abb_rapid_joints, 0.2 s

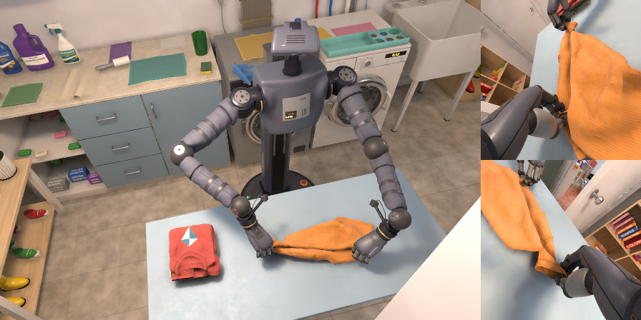R joints 67 64 -84 100 68 -41 16, 564 -286 45, 0 0 -100, 90 44 1, 0, tips 16 48 121, 20 62 126, 3 57 124, -12 54 122, -28 57 109. L joints 65 6 -45 32 77 -73 -70, 679 63 25, 0 -1 -100, -17 99 -1, 0, tips 18 -45 122, 23 -60 126, 4 -57 125, -13 -52 122, -28 -54 109. Torso joints 671. Base. Camera 1121 -456 1237, -65 13 -75, 26 96 -6
T_ROB_R: MoveAbsJ [67.2,63.6,-83.7,99.8,67.6,-41.4,16.2], vmax, fine, tool0;
T_ROB_R: g_MoveTo 0.0;
T_ROB_R: Set_thumb [16.2,47.9,120.8];
T_ROB_R: Set_index [19.6,62.1,125.5];
T_ROB_R: Set_middle [3.4,57.2,123.9];
T_ROB_R: Set_ring [-12.5,54.3,121.7];
T_ROB_R: Set_little [-27.8,56.7,109.3];
T_ROB_L: MoveAbsJ [65.0,6.1,-45.1,32.1,77.4,-72.8,-69.8], vmax, fine, tool0;
T_ROB_L: g_MoveTo 0.0;
T_ROB_L: Set_thumb [17.6,-45.1,121.6];
T_ROB_L: Set_index [22.7,-59.7,125.7];
T_ROB_L: Set_middle [3.9,-56.6,124.9];
T_ROB_L: Set_ring [-12.7,-52.3,121.8];
T_ROB_L: Set_little [-27.8,-54.1,109.4];
Set_torso [670.6];
Set_base [0.0,0.0,0.0];

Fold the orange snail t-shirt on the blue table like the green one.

T_ROB_R: MoveAbsJ [67.9,63.4,-83.0,99.8,68.0,-41.9,16.1], vmax, fine, tool0;
T_ROB_R: Set_thumb [19.1,66.0,111.6];
T_ROB_R: Set_index [19.6,43.7,118.5];
T_ROB_R: Set_middle [4.1,52.4,121.8];
T_ROB_R: Set_ring [-12.5,54.9,121.7];
T_ROB_L: MoveAbsJ [64.6,7.6,-44.7,36.2,77.1,-73.4,-66.5], vmax, fine, tool0;
T_ROB_L: Set_thumb [18.4,-65.3,111.1];
T_ROB_L: Set_index [20.3,-42.0,118.4];
T_ROB_L: Set_middle [4.5,-48.7,120.9];
T_ROB_L: Set_ring [-12.7,-51.5,121.8];
T_ROB_L: Set_little [-27.7,-54.4,109.4];
